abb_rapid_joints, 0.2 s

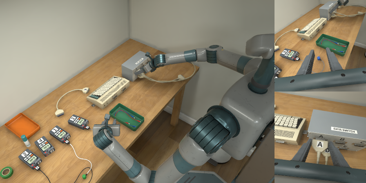R joints 69 25 -88 68 -140 42 52, 880 -143 95, 69 15 -71, 21 -98 0, 60. L joints 11 16 30 120 61 -100 141, 569 344 191, 62 -54 -58, -66 -75 0, 41. Torso joints 777. Base. Camera -106 735 1181, 54 -47 -70, -66 -75 0
T_ROB_R: MoveAbsJ [69.1,24.8,-88.2,68.3,-139.9,42.3,52.0], vmax, fine, tool0;
T_ROB_R: g_MoveTo 59.9;
T_ROB_L: MoveAbsJ [11.2,16.3,29.5,119.6,60.8,-100.3,141.2], vmax, fine, tool0;
T_ROB_L: g_MoveTo 41.0;
Set_torso [776.6];
Set_base [0.0,0.0,0.0];

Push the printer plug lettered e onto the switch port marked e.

T_ROB_R: MoveAbsJ [69.9,27.5,-87.8,74.6,-139.7,46.2,53.5], vmax, fine, tool0;
T_ROB_L: MoveAbsJ [11.2,16.3,29.5,119.7,60.8,-100.3,141.2], vmax, fine, tool0;
Set_base [-0.1,0.0,0.0];
